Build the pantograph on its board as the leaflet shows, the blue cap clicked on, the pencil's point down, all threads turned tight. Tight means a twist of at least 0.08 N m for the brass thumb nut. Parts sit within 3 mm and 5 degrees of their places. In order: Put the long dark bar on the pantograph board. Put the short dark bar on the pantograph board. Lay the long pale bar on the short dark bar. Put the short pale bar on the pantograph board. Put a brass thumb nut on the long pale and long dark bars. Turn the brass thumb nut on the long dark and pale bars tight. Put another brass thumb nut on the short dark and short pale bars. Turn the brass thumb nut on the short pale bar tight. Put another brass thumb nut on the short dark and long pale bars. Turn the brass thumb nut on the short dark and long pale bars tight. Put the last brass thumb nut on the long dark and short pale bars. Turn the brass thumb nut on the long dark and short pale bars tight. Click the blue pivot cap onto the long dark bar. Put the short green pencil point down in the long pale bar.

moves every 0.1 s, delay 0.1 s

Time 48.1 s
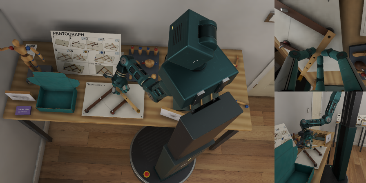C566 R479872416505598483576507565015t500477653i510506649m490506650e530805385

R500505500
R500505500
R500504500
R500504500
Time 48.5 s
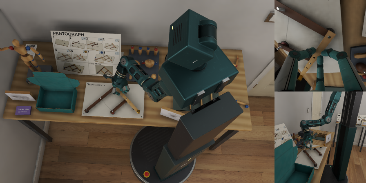C566 R479874416505598483576507565015t500477653i510506649m490506650e529805385

R500505500
R500504500
R500502500
hold
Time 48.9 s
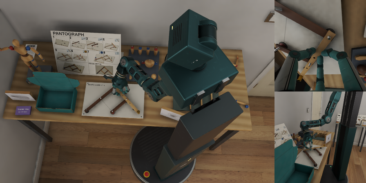C566 R479876416505598483576507565015t500477653i510506649m490506650e529805386

hold
Rt500506498i497498499m503498498
Rt500499500i499500500m500500501
Ri501500500m499500500
R500501500t500499500i502501500m498501500
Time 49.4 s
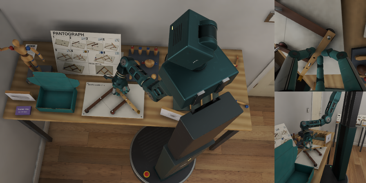C566 R479876416505598483576507565017t500475654i511506650m489506651e529805386

Rt500499500i502501500
Rt500498500i503502500m497502500
Rt500497499i504502500m496502500
R500500500
Rt500500499i505503501m494503501
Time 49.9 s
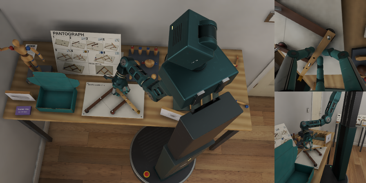C566 R479876416505598483576507565023t500472653i514508649m486508650e529805386

Rt500503500i505503502m494503501
R500496500i505503503m495503502
R500489500i504502502
R504484499501501502500m498501501
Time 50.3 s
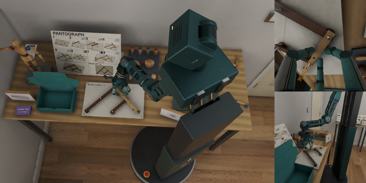C566 R479875416505598483576507565031t500474653i519511651m480511651e529805386

R511482497503504504500
R522483495504507506500
R531485494504510508500
R541488495504513510500
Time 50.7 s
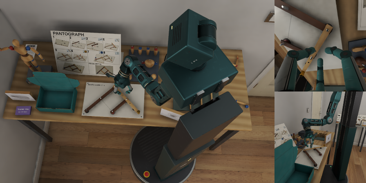C566 R483869415499599486579509561033t500474653i521512652m479512652e535807379

R549490498503516511500i501500500
R555492501502519510500
R560494503501521508500
R563497504502523505500
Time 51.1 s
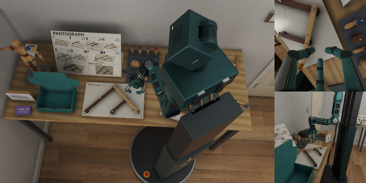C566 R502864414482598492588520543034t500474653i522512652m479512652e545809363

R566498505504526502500
R567499505506529499500
R568500504507531496500
R567502503508533494500
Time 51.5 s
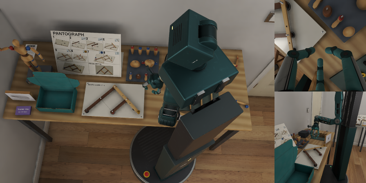C566 R528862417475597505596524511034t500474653i522513652m479512652e540808352

R566503502508534493500
R565504502508536493500
R564504501507537494500
R563504501503538496500
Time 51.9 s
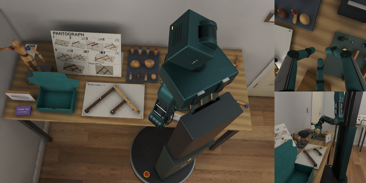C566 R555863418489596525593519467034t500474653i522513652m479512652e530807352

R563504501499538498500
R562504502496537501500
R560504502493537504500
R557503502490535506500
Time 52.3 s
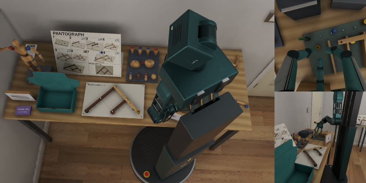C566 R580865419505596527564518425034t500474653i522513652m479512652e531808358

R551503502489532506500
R545502502489529506500
R537502502491526505500
R530502501493521504500
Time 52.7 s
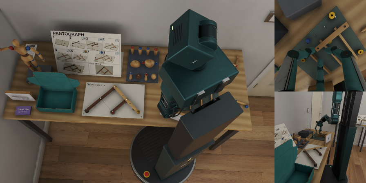C566 R602866419504599510522508403034t500474653i522513652m479512652e544809366

R524502500494517503500
R517503500496512502500
R509507500498507501500
R502508500
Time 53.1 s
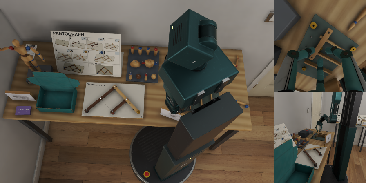C566 R612867419500600500497500400034t500474653i522513652m479512652e553808370

R501504500
R500501500
hold
hold
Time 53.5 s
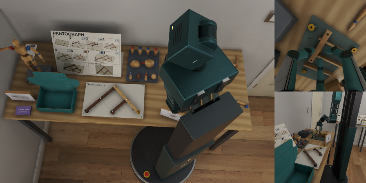C566 R613869419500600500495500400034t500474653i522513652m479512652e554808371

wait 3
R499503500
R499507501
R499510501
R500511501
